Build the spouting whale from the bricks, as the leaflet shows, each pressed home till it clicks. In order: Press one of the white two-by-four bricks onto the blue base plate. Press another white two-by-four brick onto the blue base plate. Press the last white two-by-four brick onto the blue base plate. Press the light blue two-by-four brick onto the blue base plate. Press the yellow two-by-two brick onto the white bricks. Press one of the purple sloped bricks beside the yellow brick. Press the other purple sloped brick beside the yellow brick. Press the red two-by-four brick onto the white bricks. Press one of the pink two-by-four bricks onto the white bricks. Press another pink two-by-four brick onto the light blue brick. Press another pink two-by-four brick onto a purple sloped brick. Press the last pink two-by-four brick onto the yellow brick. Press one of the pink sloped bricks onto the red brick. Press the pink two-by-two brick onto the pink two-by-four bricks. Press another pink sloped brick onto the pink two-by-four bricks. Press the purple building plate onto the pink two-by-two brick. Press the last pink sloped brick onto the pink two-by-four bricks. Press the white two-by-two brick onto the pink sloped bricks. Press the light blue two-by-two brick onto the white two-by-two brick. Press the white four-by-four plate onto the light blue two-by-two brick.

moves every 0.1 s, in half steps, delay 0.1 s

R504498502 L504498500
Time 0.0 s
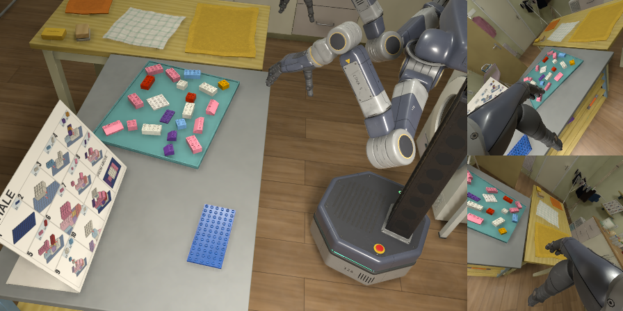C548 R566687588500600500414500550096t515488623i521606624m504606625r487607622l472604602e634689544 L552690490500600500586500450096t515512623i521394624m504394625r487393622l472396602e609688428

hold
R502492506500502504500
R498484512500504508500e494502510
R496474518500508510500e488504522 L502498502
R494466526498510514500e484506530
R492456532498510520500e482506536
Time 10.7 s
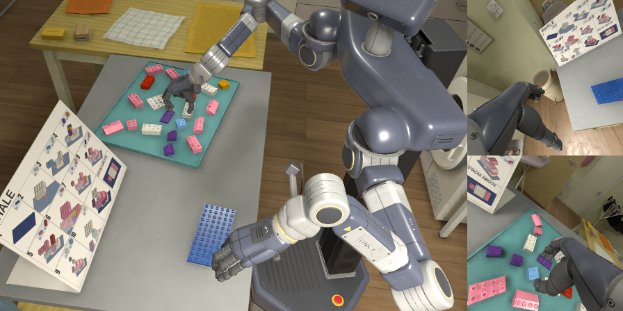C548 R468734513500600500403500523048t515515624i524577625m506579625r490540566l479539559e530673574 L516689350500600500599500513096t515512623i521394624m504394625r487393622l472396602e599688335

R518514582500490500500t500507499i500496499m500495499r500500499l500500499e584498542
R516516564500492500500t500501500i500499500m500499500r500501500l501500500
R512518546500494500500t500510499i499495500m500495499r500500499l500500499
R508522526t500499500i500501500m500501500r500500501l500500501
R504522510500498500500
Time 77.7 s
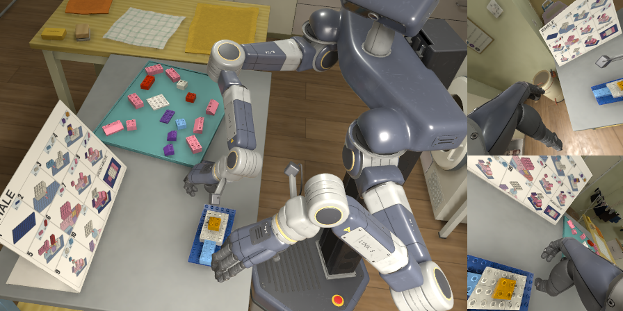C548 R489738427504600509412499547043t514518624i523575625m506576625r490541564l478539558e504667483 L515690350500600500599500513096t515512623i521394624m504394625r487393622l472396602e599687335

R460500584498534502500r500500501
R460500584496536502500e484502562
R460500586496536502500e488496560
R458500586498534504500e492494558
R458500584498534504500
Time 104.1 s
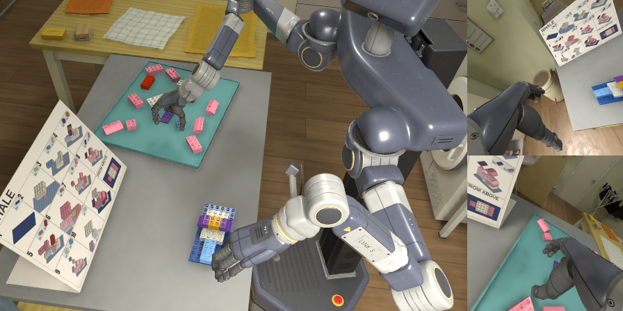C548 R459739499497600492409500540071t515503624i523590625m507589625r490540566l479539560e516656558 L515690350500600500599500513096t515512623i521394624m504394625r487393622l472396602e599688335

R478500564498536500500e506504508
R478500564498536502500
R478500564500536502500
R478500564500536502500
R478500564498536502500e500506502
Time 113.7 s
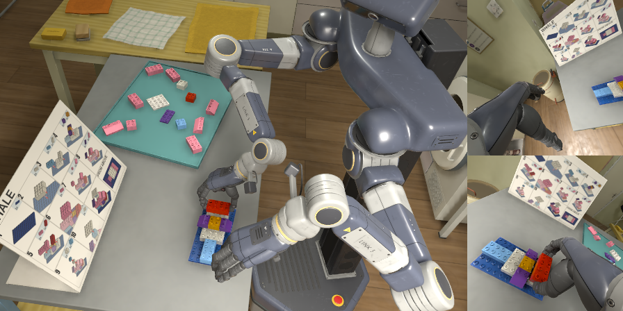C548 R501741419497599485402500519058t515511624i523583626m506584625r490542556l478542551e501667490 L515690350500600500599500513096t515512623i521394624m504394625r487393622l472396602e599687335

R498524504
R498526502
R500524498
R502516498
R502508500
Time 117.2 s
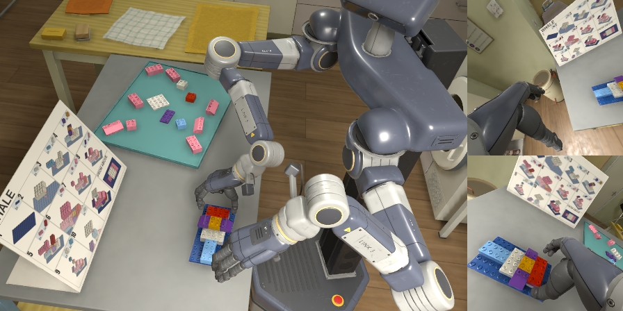C548 R500742420497599486403501522077t515500624i523592625m507592625r490541561l479539555e501667490 L515690350500600500599500513096t515512623i521394624m504394625r487393622l472396602e599687335

R472486594504534498500r500500502e488490554
R471498604506536498500t500501500r500500502l500500502e488492562
R471502606506538498500e492494562
R471502606506538496500r500500501l500500502e494498570
R471500606506538496500e498496570
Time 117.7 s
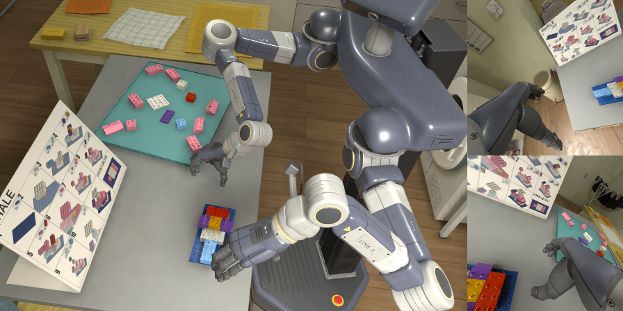C548 R493738445495599491414500552075t515501624i524592625m507591625r490541565l478539558e498664505 L515690350500600500599500513096t515512623i521394624m504394625r487393622l472396602e599687335

R469502606506536496500e502496572
R469502606506536496500e506498572
R471500604506536496500e510496570
R470502600504536496500e514494566
R474506584504530496500
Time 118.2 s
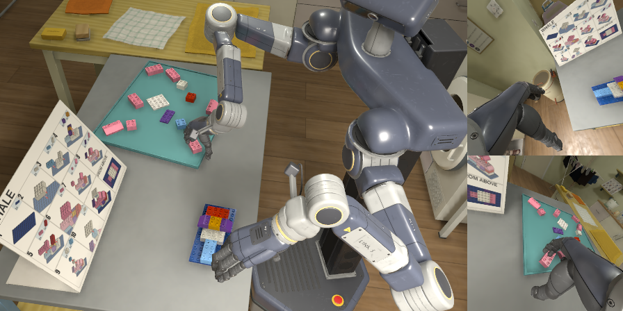C548 R484738474497600498438500578075t515502624i524592625m507591625r490541566l478539559e500662526 L515690350500600500599500513096t515512623i521394624m504394625r487393622l472396602e599688335

R482510566502524496500
R490518542502516498500
R494522522502510500500
R498516508
R502510502
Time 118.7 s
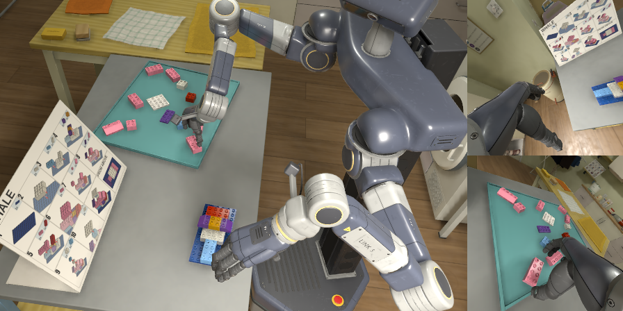C548 R479742489500600500455500589075t515502624i524592625m507591625r490541566l478539559e502664536 L515690350500600500599500513096t515512623i521394624m504394625r487393622l472396602e599688335

hold
hold
hold
R502514502
R502530502
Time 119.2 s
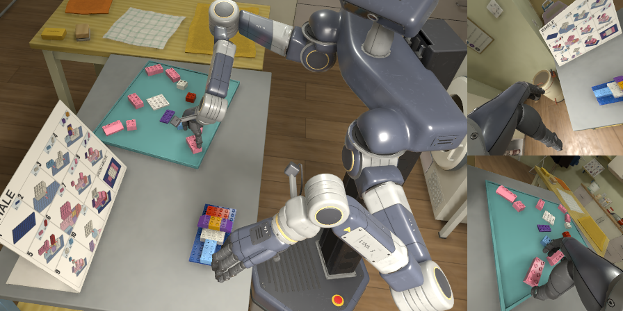C548 R479744489500600500455500590075t515502624i524592625m507591625r490541566l478539559e502665536 L515690350500600500599500513096t515512623i521394624m504394625r487393622l472396602e599688335

R504538502e496516496
R504536502
R502524502
R502512502
hold
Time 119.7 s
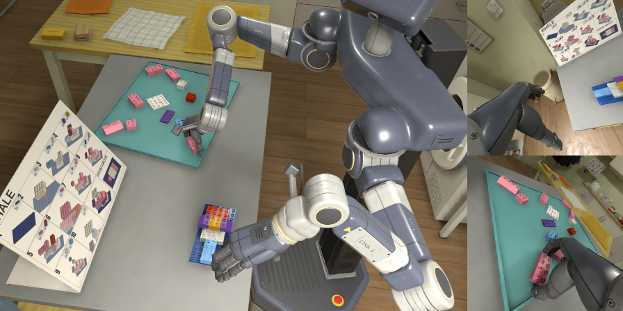C548 R480753490500600500455500590075t515502624i524592625m507591625r490541566l478539559e501670534 L515690350500600500599500513096t515512623i521394624m504394625r487393622l472396602e599688335

R502500502
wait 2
Rt500507500i500494500m499495500
hold
Rt500506500i500494500m500495500
Rt500506500i500494500m500495500
Rt500505500i500494500m500495500
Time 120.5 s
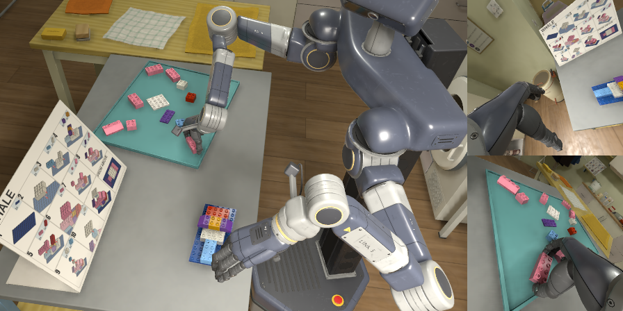C548 R480753490500600500455500590064t515508624i524586625m506587625r490541566l478539559e501670534 L515690350500600500599500513096t515512623i521394624m504394625r487393622l472396602e599687335

Rt500500501i500499500m500499500
Rt501510500i499496500m500497500l501500499
Rt502521498i499491500m500492499r500500497l501500497
Rt502529495i499487499m500488498
Ri499486499r500500497l501500497
R502492502i499485498m500486497r500500497l501501498
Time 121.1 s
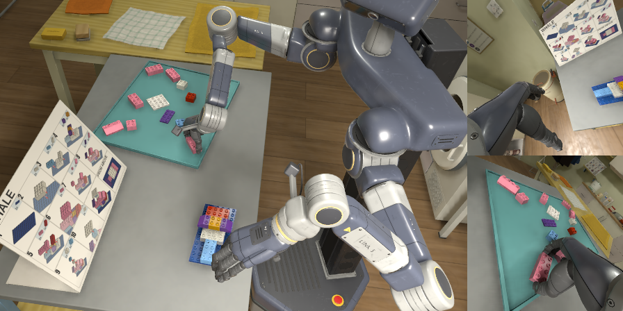C548 R480753490500600500455500590058t515511624i524584625m506584625r490541563l479539557e501670534 L515690350500600500599500513096t515512623i521394624m504394625r487393622l472396602e599687335

R502476502l501501498
R502460496498496500500r500500497l500500498
R504448486500492500500e502466500
R510452462500486500500t502528495m499487498r500501497l500500498e496468478
R518468430500478500500e488486450
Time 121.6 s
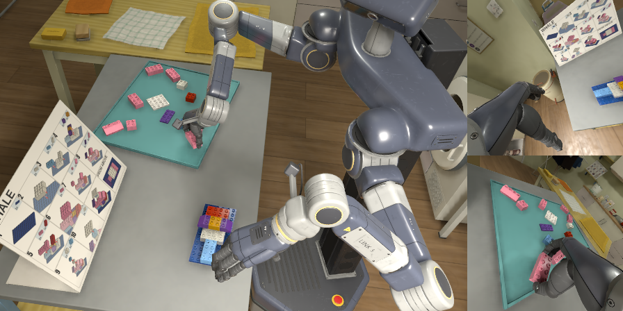C548 R480744487500600500452500588058t515511624i524583625m507584625r490540559l479539554e501666535 L515690350500600500599500513096t515512623i521394624m504394625r487393622l472396602e599688335

R522482412500472500500e484500434
R522490404500470500500r499501498l500501499e486506426
R522494402500472500500e492502416
R522496402498472500500e496506420
R522492402498470500500r500501499l500501499e500504424
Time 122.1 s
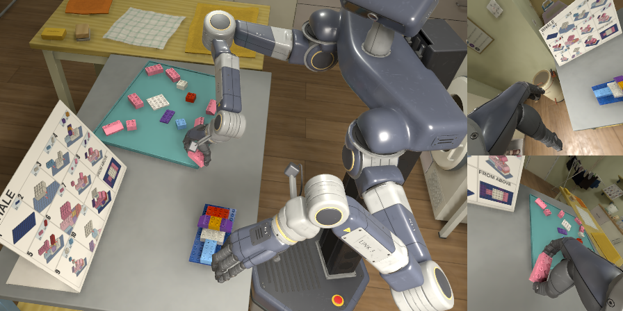C548 R485740461500600500430500572058t515511624i524583625m506584625r490542556l479541552e498664517 L515690350500600500599500513096t515512623i521394624m504394625r487393622l472396602e599688335

R524494402498470500500e506500420
R524496402498472500500
R522494402500472500500
R522492402500470500500e518504426
R524492404498470502500e522498430
